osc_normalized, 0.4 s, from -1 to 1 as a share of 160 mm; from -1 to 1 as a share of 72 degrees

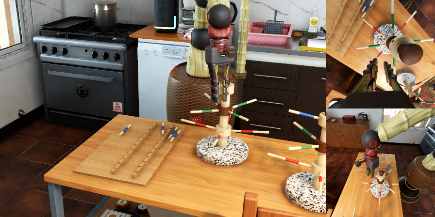R 689 160 268, 10 7 -99, -57 82 0, 20. Base. Camera 2093 287 795, -90 -21 -38, -23 97 0

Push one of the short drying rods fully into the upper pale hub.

[-0.074, -0.557, 0.050, -0.010, 0.017, -0.066, 0.70, 0.000, 0.000, 0.000]
